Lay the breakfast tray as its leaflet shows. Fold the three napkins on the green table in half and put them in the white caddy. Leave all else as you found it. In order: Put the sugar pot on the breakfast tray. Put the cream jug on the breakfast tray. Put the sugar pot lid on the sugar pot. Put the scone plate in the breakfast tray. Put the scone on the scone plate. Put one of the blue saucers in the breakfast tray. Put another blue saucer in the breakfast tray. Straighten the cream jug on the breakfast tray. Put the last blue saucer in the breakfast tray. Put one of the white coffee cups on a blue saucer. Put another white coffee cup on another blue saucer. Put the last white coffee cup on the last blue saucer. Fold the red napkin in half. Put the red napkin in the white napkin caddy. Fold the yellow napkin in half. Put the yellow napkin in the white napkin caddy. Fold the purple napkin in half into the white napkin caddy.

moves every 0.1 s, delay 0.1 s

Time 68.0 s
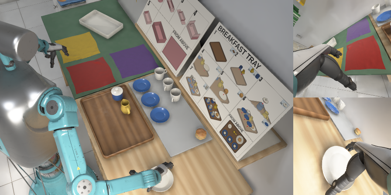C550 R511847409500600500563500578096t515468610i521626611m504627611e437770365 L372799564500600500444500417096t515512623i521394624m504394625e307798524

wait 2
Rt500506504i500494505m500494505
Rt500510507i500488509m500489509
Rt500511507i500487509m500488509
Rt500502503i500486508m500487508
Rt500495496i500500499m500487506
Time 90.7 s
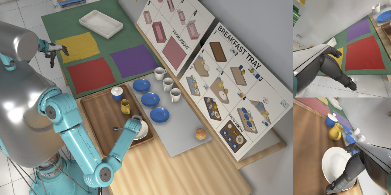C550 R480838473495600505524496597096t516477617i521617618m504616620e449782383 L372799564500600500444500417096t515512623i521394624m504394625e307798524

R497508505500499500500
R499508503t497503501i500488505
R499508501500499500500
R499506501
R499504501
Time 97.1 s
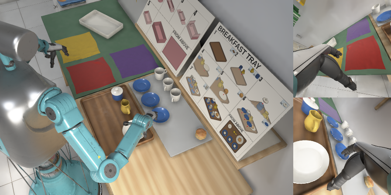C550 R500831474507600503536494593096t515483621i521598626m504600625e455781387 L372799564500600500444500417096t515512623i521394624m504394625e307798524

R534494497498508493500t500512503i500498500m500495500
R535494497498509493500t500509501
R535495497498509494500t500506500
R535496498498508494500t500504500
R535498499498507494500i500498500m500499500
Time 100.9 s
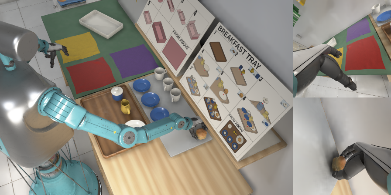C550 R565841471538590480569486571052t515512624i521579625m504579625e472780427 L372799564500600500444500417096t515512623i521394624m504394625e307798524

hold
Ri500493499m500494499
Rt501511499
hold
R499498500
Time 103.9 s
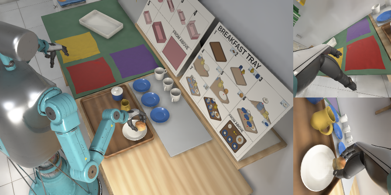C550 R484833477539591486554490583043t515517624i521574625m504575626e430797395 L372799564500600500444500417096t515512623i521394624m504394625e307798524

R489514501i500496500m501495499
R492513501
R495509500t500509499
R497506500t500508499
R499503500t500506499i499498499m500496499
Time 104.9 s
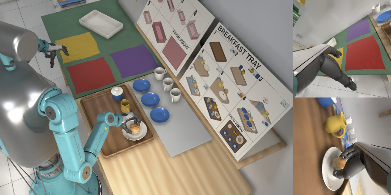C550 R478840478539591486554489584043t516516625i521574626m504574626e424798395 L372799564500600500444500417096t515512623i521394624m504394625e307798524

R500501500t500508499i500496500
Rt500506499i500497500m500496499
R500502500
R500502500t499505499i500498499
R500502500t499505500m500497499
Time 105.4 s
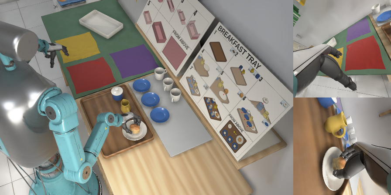C550 R478840478539591486554489584043t516516624i521573626m504574626e424798395 L372799564500600500444500417096t515512623i521394624m504394625e307798524

R500502500
R500502500t500509499i499497500m500496499
R500502500t500513499i499495500m500495499
R500502500t500513498
R500503500t500511498i500495499
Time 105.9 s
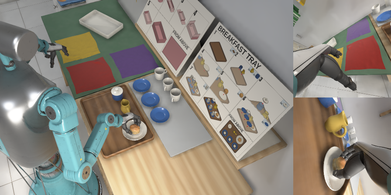C550 R478841478540591486554489584043t515516625i521573625m504574625e424798395 L372799564500600500444500417096t515512623i521394624m504394625e307798524

R500500500t500507499i500497499m501496499
hold
hold
hold
hold
hold
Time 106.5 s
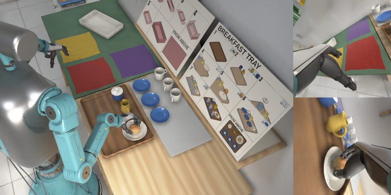C550 R478841478539591486554489584043t515515625i521573625m504574626e424798395 L372799564500600500444500417096t515512623i521394624m504394625e307798524

Rt500504500i500498500m500498500
Rt500501500i500499500m500499500
Rt500499500i500501500m500501500
Rt500499500i500502500m500502500
Rt500498500i500503500m500502500
Rt500498500i500503500m500503500
Rt500493500i500508500m500508500
Rt500489500i500513500m500513500
Rt500492500
Rt500497500
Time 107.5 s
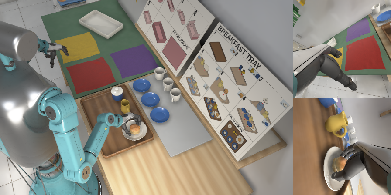C550 R478841478539591486554490584065t515506625i521586625m504586626e424798395 L372799564500600500444500417096t515512623i521394624m504394625e307798524

hold
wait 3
R500498500
R499495500
R499490501
R500486502
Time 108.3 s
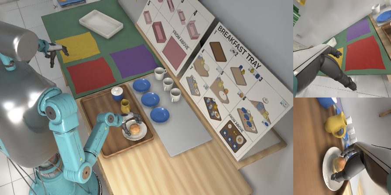C550 R478840478539591486554489584070t515504625i521589625m504589626e424798395 L372799564500600500444500417096t515512623i521394624m504394625e307798524

R501482503
R501481503
R501484503
R501490503
R501495501
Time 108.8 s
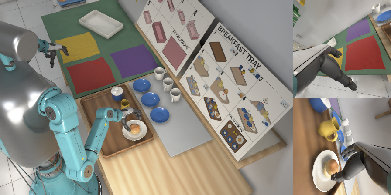C550 R478831479540591486554489584070t515504625i521589625m504589626e426798396 L372799564500600500444500417096t515512623i521394624m504394625e307798524

hold
hold
hold
R503500502500499501500t500494500i500506500m500506500
R506500504500498503500t500488500i500512500m500512500
R512500507501498505500t500484498i500515498m500516499
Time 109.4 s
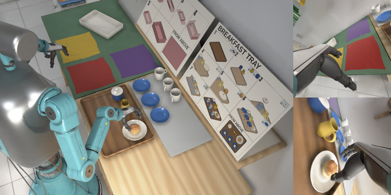C550 R479831480539591486553490584077t515501625i521593626m504593626e427798397 L372799564500600500444500417096t515512623i521394624m504394625e307798524

R517500510502497506500t500484495i500516495m500517496
R522499514503496508500t500484493i500514494m500515494
R525499516503495510500
R527500516503495511500t500495497
R527500516503495511500
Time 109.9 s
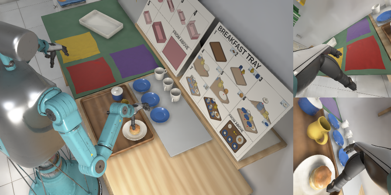C550 R489831486526596492548494587096t515478618i521614619m504615620e439797401 L372799564500600500444500417096t515512623i521394624m504394625e307798524

R526501516503496510500
R526502516503497509500
R525505515503497508500
R524507515503497507500
R523508514502498506500
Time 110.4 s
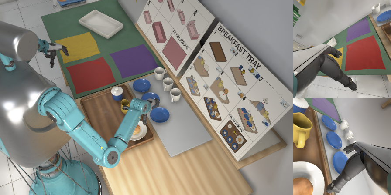C550 R501833495510599498543498590096t515479618i521615619m504616620e453793410 L372799564500600500444500417096t515512623i521394624m504394625e307798524

R522508513502499506500
R519509511502499505500
R516511510502499503500
R511512507501499502500
R507512504
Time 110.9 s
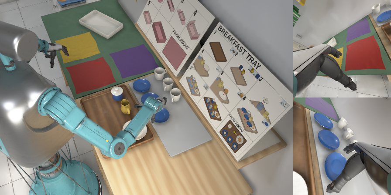C550 R511838501501600501541499591096t515479618i521615619m504616620e460790419 L372799564500600500444500417096t515512623i521394624m504394625e307798524

R504511502
R502511501
R501509500
R500507500
R500505500
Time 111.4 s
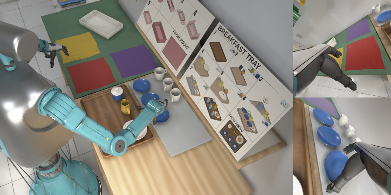C550 R513843502501600501541499591096t515479618i521615619m504616620e461790422 L372799564500600500444500417096t515512623i521394624m504394625e307798524

hold
hold
R500500500
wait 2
Rt500505503i500493504m500495503
Rt500510506i500488506m500489506
Rt500510505i500488505m500488505
Rt500508503i500494502m500495502
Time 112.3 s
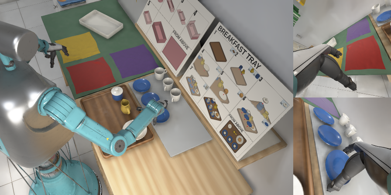C550 R513844502501600501541499591096t515481619i521612621m504613621e460790422 L372799564500600500444500417096t515512623i521394624m504394625e307798524

Rt500498499i500502500m500495501
Rt500500499m500498500
Rt500506502i500498501m500497501
Rt500511504i500495502m500496501
Rt500513504i500494502m500495501
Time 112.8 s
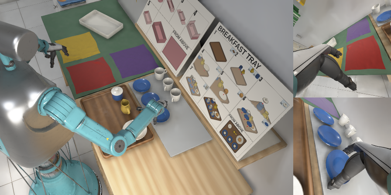C550 R513844502501600501541498591096t515486622i521607624m504606625e460790422 L372799564500600500444500417096t515512623i521394624m504394625e307798524

Rt500511503
Ri499493502m500495501
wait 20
R500501500
R500499500
R500498500
R500495499
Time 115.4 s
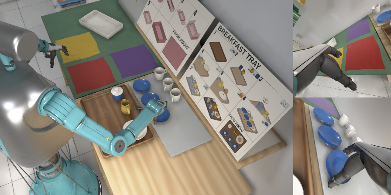C550 R512843502501600501541499591096t515488623i521606624m504604625e460790422 L372799564500600500444500417096t515512623i521394624m504394625e307798524

R499493499
R499492498
R499492498
R499493498
R499495499
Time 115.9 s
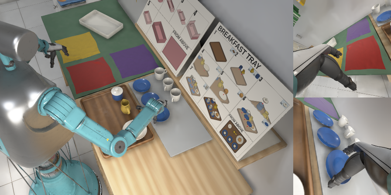C550 R512841501501600501541499591096t515488623i521606624m504604625e461790421 L372799564500600500444500417096t515512623i521394624m504394625e307798524

hold
hold
hold
R499498500
R498497498
R497495496
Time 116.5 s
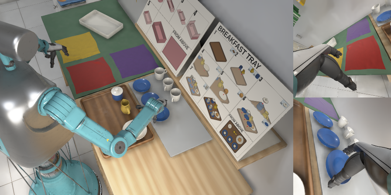C550 R512839501501600501541499591096t515488623i521606624m504604625e461790420 L372799564500600500444500417096t515512623i521394624m504394625e307798524

R496493495
R494491493500499501500
R493489491
R491489490
R488490489
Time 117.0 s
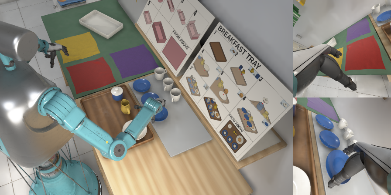C550 R510836498500600501540499592096t515488623i521606624m504604625e461790416 L372799564500600500444500417096t515512623i521394624m504394625e307798524

R485492487501499500500t499509502i500493502
R482494486
R478497485500499500500
R476498485
R475500485499498501500
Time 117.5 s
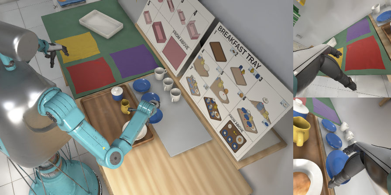C550 R501831491500600502539498592096t514487623i521605624m504604626e457790406 L372799564500600500444500417096t515512623i521394624m504394625e307798524

R475500485
R475500485500499500500
R474500484500499500500
R474500484
R474500484500499500500
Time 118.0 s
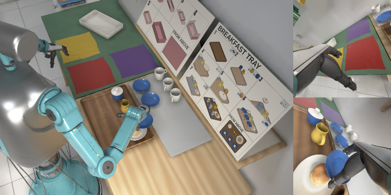C550 R488831483500600501537499593096t514487623i521605624m504604626e449790395 L372799564500600500444500417096t515512623i521394624m504394625e307798524

R475500484500498500500t501510503
R475500484
R475500485e480498483
R475500485500499501500e478497484
R474500485e479495483
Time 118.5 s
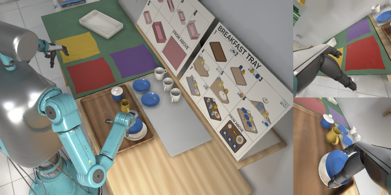C550 R475831475500600502535498594096t515487623i521605624m504603626e440789385 L372799564500600500444500417096t515512623i521394624m504394625e307798524

R475501485500499500500e479494483
R476504486500499500500t500513503i500493502m500495500
R477506487t500497499i500501500m500501499
R478507488
R486505492i500503499
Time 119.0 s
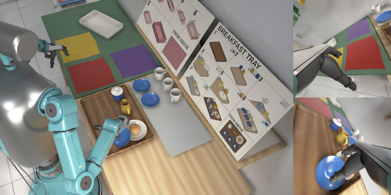C550 R462832467500600502534498594085t515499626i521598626m504599626e429786376 L372799564500600500444500417096t515512623i521394624m504394625e307798524

hold
hold
R500499499500501500500
R499497498500503500500
R498494496499506500500
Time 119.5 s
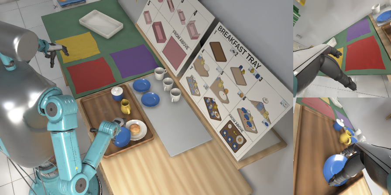C550 R458834465500600502534498594094t515492624i521601625m504601625e425785374 L372799564500600500444500417096t515512623i521394624m504394625e307798524

R498493495498508500500
R498494496499507500500
R499496497499505500500
hold
R500499499
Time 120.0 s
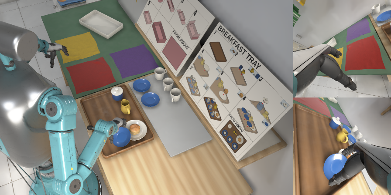C550 R458831463500600500544500590094t515492624i521601625m504601625e419786375 L372799564500600500444500417096t515512623i521394624m504394625e307798524

hold
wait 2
Rt505503501i500503499
Rt533523501i501512495m500508500
Rt556552488i503529485m500524496
Rt552577468i505534478m500540486
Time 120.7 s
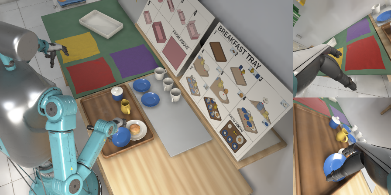C550 R458830463500600500544500590089t536503626i522609623m504606625e419786375 L372799564500600500444500417096t515512623i521394624m504394625e307798524

Rt516585453i504528477m500536483
Rt487564462m500522487
Rm500512489
Rt489510495i499500500m500505495
Rt495495505i494481515m500481512
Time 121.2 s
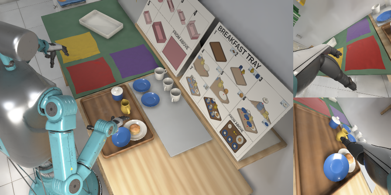C550 R458830463500600500544500590030t561600576i526640601m504650606e419786375 L372799564500600500444500417096t515512623i521394624m504394625e307798524

Rt493480512i491449526m500432519
Rt483466511i492422520m501402488
Rt471457501i497437507m502420458
Rt470462493m501461456
Rt480477494
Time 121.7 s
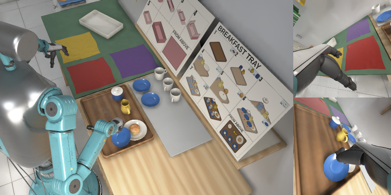C550 R458830463500600500544500590000t537563587i516559627m505547591e419786375 L372799564500600500444500417096t515512623i521394624m504394625e307798524

Rt491490497i500496499m501499494
Rt496496498m501500495
R500501500500501500500t498497498i500494498m500500496
R500504499500502500500
R499509496500505500500
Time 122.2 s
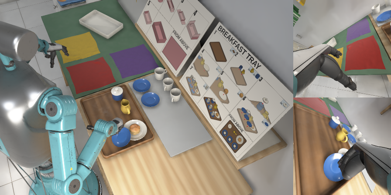C550 R458831463500600500545500589000t522545581i517550625m506544575e419786375 L372799564500600500444500417096t515512623i521394624m504394625e307798524

R499514494500508500500
R499516493501508500500i500499500
R500516494501507500500i500499500
R500516496500505500500i500499500
R500514499i500501500
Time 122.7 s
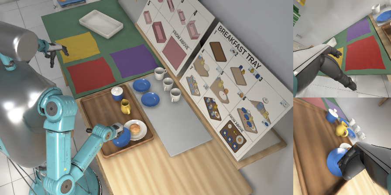C550 R457838460500600501556500583000t521544580i517548624m506544575e411786376 L372799564500600500444500417096t515512623i521394624m504394625e307798524

R500510500i500501500
R500507500i500501500
hold
R500501500i500502501
Ri500502501
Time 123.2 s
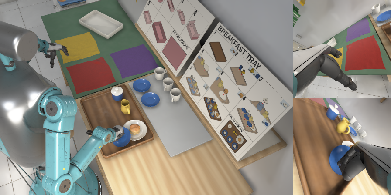C550 R457842460500600500556500583000t521544580i518546624m506544575e409787377 L372799564500600500444500417096t515512623i521394624m504394625e307798524

hold
hold
R500501500
hold
R500502500
hold
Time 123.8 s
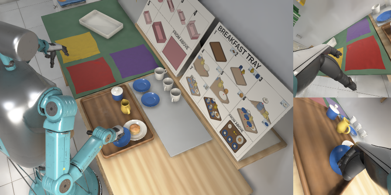C550 R457842460500600500556500583000t521544580i518548625m506544575e409787377 L372799564500600500444500417096t515512623i521394624m504394625e307798524

R500502500
hold
R500502500
hold
R500502500
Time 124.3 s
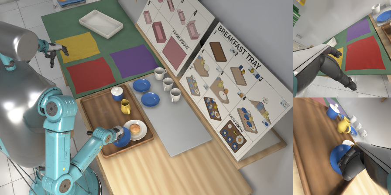C550 R457843460500600500556500583000t521544580i518548625m506544575e409787377 L372799564500600500444500417096t515512623i521394624m504394625e307798524

R500502500i499500500
R500503500i499501500
hold
R500500500
hold
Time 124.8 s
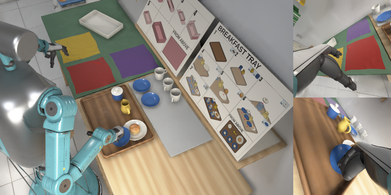C550 R457844460500600500556500583000t521544580i518545624m506544575e409787377 L372799564500600500444500417096t515512623i521394624m504394625e307798524

hold
hold
hold
Ri500502501
hold
R500501499
